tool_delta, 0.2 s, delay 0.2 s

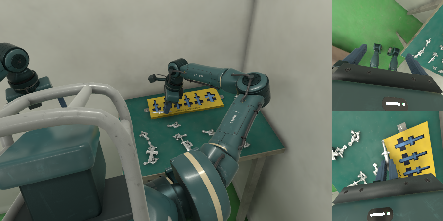R -49 721 761, -28 96 -1, -5 -1 100, 8. L -395 511 529, 0 100 0, 89 0 45, 110. Base. Camera 773, -5 69 72, 100 7 0

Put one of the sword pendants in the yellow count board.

R475530494477500580492 L500500500 B500500500
